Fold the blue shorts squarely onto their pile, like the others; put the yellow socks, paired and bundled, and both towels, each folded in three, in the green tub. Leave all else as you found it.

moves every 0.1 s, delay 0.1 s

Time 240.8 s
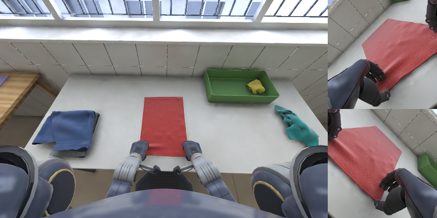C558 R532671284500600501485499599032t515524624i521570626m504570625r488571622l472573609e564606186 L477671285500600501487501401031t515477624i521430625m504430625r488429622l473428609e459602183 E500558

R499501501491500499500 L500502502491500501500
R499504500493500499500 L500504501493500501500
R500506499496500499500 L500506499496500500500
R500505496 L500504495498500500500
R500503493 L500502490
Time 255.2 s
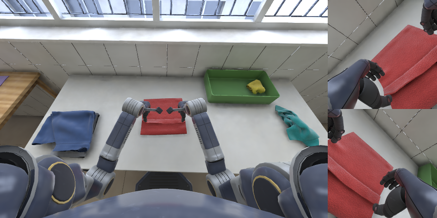C558 R528659334501599489489511599052t515513624i521580626m504581626r488581622l472583609e556633247 L477659334498599489490489401052t515487624i521420625m504419626r487419622l472417609e441632250 E500558

R493510491512498501500 L505511492512502499500
R495513492514498502500 L504512493514502498500
R497514495514499502500 L503513495514502498500
R499515497513500502500 L501515497513501499500e528491463
R500516499511500502500 L499516499511500499500
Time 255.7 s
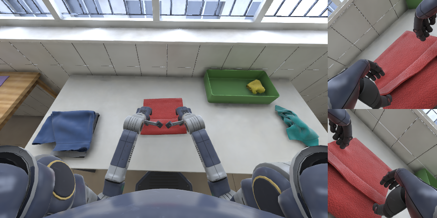C558 R525665332498599512486488598052t515513624i521580626m504581626r488581622l472583609e556632230 L479665332502599512487512402052t515487624i521420625m504419626r487419622l472417609e454631228 E500558

R500510504507500501500 L499510504507500499500
R500503510 L500503509503500500500
R499500515 L499500515
R500499518 L500500518
R500497518 L500498518
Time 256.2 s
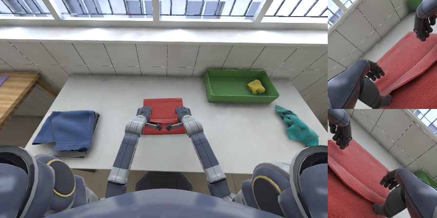C558 R525669338497598520486480597052t515513624i521580626m504581626r488581622l472583609e556631227 L479669338502598520487520403052t515487624i521420625m504419626r487419622l472417609e457631225 E500558

R500496516 L500495516t500499500
R500495514 L500495514
R500496514 L500496514
R500498515 L500498515
R500501515 L500501515
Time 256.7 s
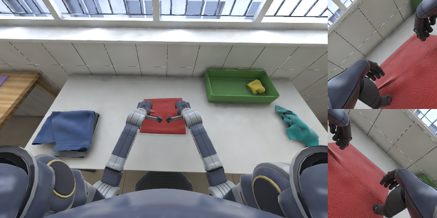C558 R525667347497598520486480597052t515513624i521580626m504581626r488581622l472583609e556633237 L479667347502598520487520403052t515487624i521420625m504419626r487419622l472417609e448633237 E500558

R500502512 L500502512
R500502508 L500502508
hold
hold
R500499499 L500499499
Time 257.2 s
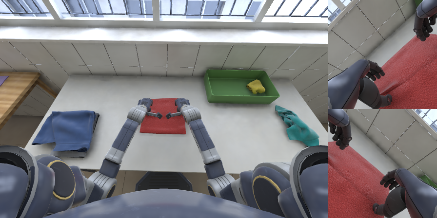C558 R525668352497598520486480597052t515513624i521580626m504581626r488581622l472583609e556633242 L479668351502598520487520403052t515487624i521420625m504419626r487419622l472417609e444633244 E500558

hold
Rt500504500i500496500m500495500r500496500l500496500 Lt500496500i500504500m500505500r500504500l500504500
R501497504499500500500t500507500i500493500m500492500r500493500l500494500 L499497502499500500500t500493500i500507500m500507500r500507500l500506500
R503495508498500500500t500509499i500495499m500497499l500494500 L497495506498500500500t500491499i500504499m500502499l500506500
R505494514497500500500t500502500i500497500m500497500l500498500 L495494510497499500500t500498500i500503500m500503500r500502500l500502500
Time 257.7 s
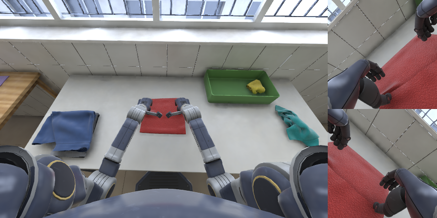C558 R526667353497598519486480597042t515518624i521575626m504575626r488576622l472578609e556633244 L479667353502598519487519403042t515482624i521425625m504425625r487424622l472422609e443633245 E500558

R506494517496501499500t500503500i500495500m500495500r500495500l500495500 L494494513496499500500t500497500i500504500m500505500r500504500l500504500
R505495519495501499500t500503500i500496500m500495500 L495495515496499500500m500505500l500504500
R503497519495501500500t501509498i500495499m500498499 L496497515495499501500t500497500i500503500m500503500
R502499518496501500500t502521495i500490498m500495498 L498499516495499501500t500491498i500505499m500503499
R501501518496501499500t500502500i500499500m500499500 L499501517496499500500t500499500i500501500m500501500
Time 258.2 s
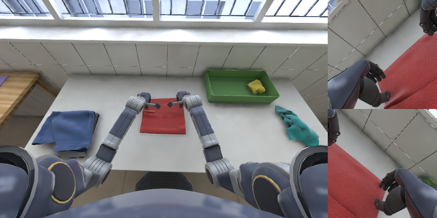C558 R528666363498599511487489599028t516527623i521569625m504570625r488570622l472572609e556631256 L476666360501599511489511401032t515477624i521430625m504429625r487429622l472427609e437630258 E500558

R500505519496501499500t500505500i500496500m500497500 L499505518496499500500t500494499i500504499m500502499
R499509518497501500500t499489503i500505501m500502501 L500509519497499500500t500504501i500498500m500499500
R500512514498501500500 L500512514498500501500t500503501i500498501
R500513508498500500500t499492501 L500513508498500500500m500499501
R500512503499500500500 L500512503e498496508
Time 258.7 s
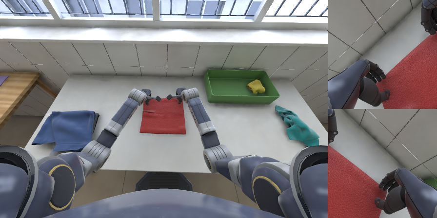C558 R528671372499600504489496599028t515526624i521569625m504569625r488570622l472572609e555628268 L476671369500600504490504401030t515476624i521430625m504430625r487429622l472427609e435626271 E500558

R500509500 L500509500
R500505499 L499505499
hold
L500503499
Rm499500500 Li500500499
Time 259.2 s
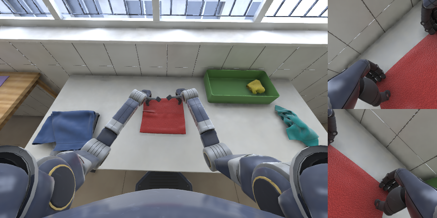C558 R528673373499600504489496599031t515524624i521569625m504570625r488570622l472572609e555627271 L476673370501600504490504401031t515476624i521430626m504430625r487429622l472427609e434625274 E500558

Rt500504500i500497500m499496500r500495500l500496500 Lt500496500i500506499m500504500r500504500l501504500
R500504497t500505500i500496500r500494500l500495500 L500503498m500505500r500505500l501505500
R501504496i500496500m500495500r500494500l500495500 L500503496t500496500i500504500m500505500r500505500l500505500
R501504495t501504500i500496500m501495500r500494500l500495500 L499503495t500496500i500503500m500505500r500505500l500505500
R501504495t501504500i500496500m500495500r500494500l500495500 L499503495t500496500i500503500m500505500r500505500l500505500
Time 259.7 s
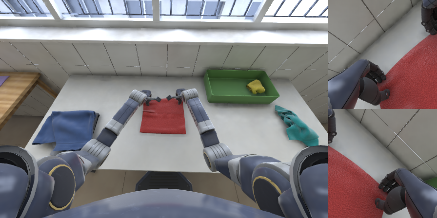C558 R528673373499600504489496599023t515527624i521565625m504565625r488564622l472567609e555628270 L476673370501600504490504401022t515473624i521435625m504435625r487435622l472432609e435625273 E500558

R501504495i500496500m500495500r500494500l500495500 L500503495t500497500i500504500m500505500r500505500l500506500
R501504494t500503500i500496500m500495500r500494500l500495500 L500503495t500497500i500504500m500505500r500505500l500506500
R501504494t500503500i500496500m500495500r500494499l500495500 L499503495t500497500i500504500m500505500r500505500l500506500
R501504495t500503501i500496500m500495500r500494499l500495500 L499502495t500497501i500504501m500505500r500505500l500506500
R501504495i500495500m500495500r500495500l500495500 L499502495t500498501i500504501m500505500r500505500l500506500
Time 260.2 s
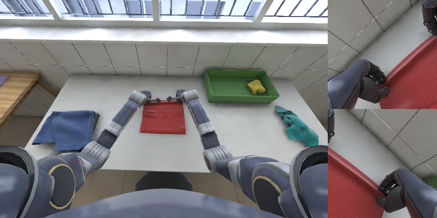C558 R528673371499600504489496599011t515533624i521559625m504557625r488554622l472559609e555628268 L476673368501600504490504401009t515466624i521441625m504443625r487443622l472442610e435626271 E500558

R501504495t501503501i500495500m500495500r500496500l500495500 L499503496t500497501i500505500m500506500r500505500l500506500
R501504495t501504500i500494500m500495500r500495500l500494500 Lt500496500i500508499m500506499r500505500l500506500
Rt501505500i500493500m500494500l500494500 L499503497t500495500i500507499m500507499r500505500
Rt500506500i500492499m500494500 Lt500493500i500507499m500502499r500505500
Rt501508498m500497499 Lt500496499i500504499m501503499
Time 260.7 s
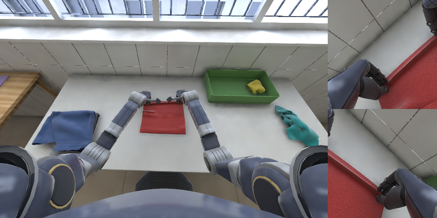C558 R528673370499600505489495599003t515535625i522555627m504552626r488547622l472550609e555629267 L476673367501600504490505401001t515464625i521446626m503448627r487450622l472450610e435626270 E500558

Rt502522492i498486495m501493496 Lt501483494i499511496m501507497
Rt504534485i497480491m501489494 Lt503472488i498518493m501511495
Rt505538482i497478490m501487494 Lt504464482i497522490m501513494
Ri497478490
hold
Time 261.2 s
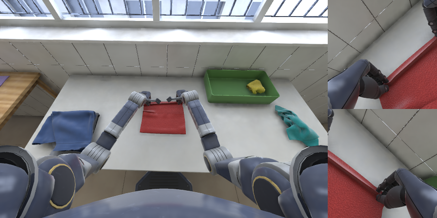C558 R528673370499600505489495599000t515536625i523553626m502551627r488547622l472549609e555629267 L476673367501600504490504401000t516462625i523448626m504450626r487453622l472451610e435626270 E500558

hold
R502500497500500499500 L500499498500500501500
R502494495502500500500 L500493497502500501500
R501487493504500500500 L500485497504500500500
R501479491505500500500 L500478495506500499500
R501477487507500501500 L500477491507500499500
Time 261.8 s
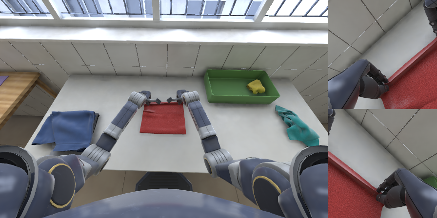C558 R528670368499600507489493599001t515536625i522553627m501551627r488547622l472549609e555630263 L476670366500600507490507401000t516462625i523447626m505450626r487453622l472451610e435627267 E500558

R501478485509499501500 L500479488509501499500
R501481484510499501500 L500481484510501499500
R500483482510499501500 L500483480510501500500
R500487480510499501500 L500487479510501500500
R501491478510500501500 L500490478510500499500
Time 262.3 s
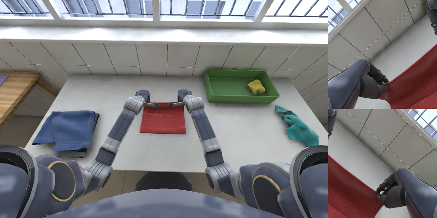C558 R528659361497597524488476596000t515537625i522554627m501551627r488547622l472549609e556632251 L476659360502597524489524403000t516462625i523447626m505449626r487453622l472451610e439631252 E500558

R501493476510500502500 L500493476510500499500
R501494475510500502500 L500495475510500499500
R501497475509500501500 L501497475509500499500
R500500475509500501500 L500499475509500499500
R500504476508500501500 L500503475509500499500
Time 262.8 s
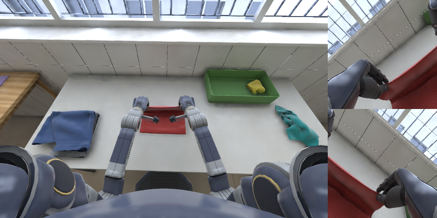C558 R529655349494591541488458590000t515537625i522554627m501551627r488547622l472549609e555632230 L476655348504591541490541410000t516461625i523447627m505449627r487453622l472451610e456631228 E500558

R500507476508500501500 L500507476508500499500
R501509476508500501500 L500509477508500499500
R500511477508500501500 L499511477507500499500
R500512478506500501500 L499512477506500499500
R500512478505500501500 L500512478505500500500
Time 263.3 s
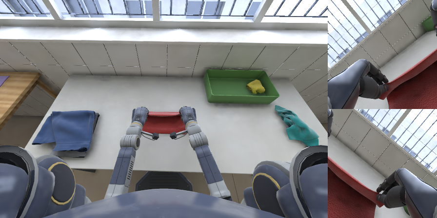C558 R529658337493583555489445583000t515537625i522554627m501551627r488547622l472549609e553626212 L476658336506583555490555417000t516461625i523447627m505449627r487453622l472451610e461624210 E500558

R500513479504500501500 L500513480504500500500
R500514481503500500500 L500514481503500500500
R500512486502500500500 L500512485
R500508491 L500509490501500500500
R500505495
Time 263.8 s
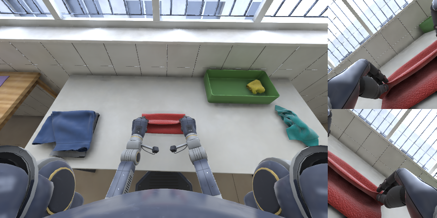C558 R529665327492579561490439578000t515537625i522554627m501551628r488547622l472549609e546621202 L476665326506579561491561421000t516461625i523447627m505449627r487453622l472451610e458620201 E500558

hold
hold
hold
R500499500501500500500
hold
R500501498 L500501499
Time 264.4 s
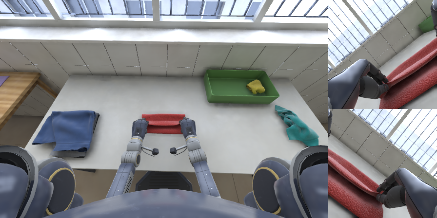C558 R529666326492579561490438578000t515537625i522554627m501551627r488547622l472549609e545620201 L476666325506579561491561422000t516461625i523447627m505449627r487453622l472451610e457619200 E500558

R501502496 L500502499
R501503494 L500503499
R500504493 L500503498
R500503495 L500503498
hold
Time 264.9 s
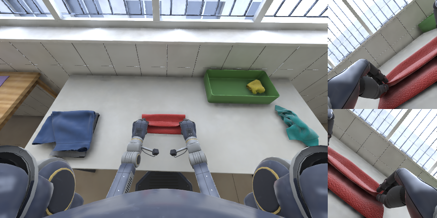C558 R529668324492579561490438578000t515537625i522554627m501551627r488547622l472549609e545619200 L476667325506579561491561422000t516461625i523447627m505449627r487453622l472451610e457619201 E500558

hold
hold
R500499499t504532486i497480492m503491495r499503501l499503501 L500499500t503471486i497518492m500508495r500497500l500498500
R500498499t502510495i499498498m502504498r498513502l497512502 L500498500t500492496i498501499m499493499r499486502l498489502
R500497500t500484500i499519500m502524501r498530502l498525501 L500497499t500516500i500481500m499478499r499471501l498476501
R500497500t500476499i500524500m501524499r500528501l501525500 L500497499t500527501i503477500m500474501r499471500l501471499
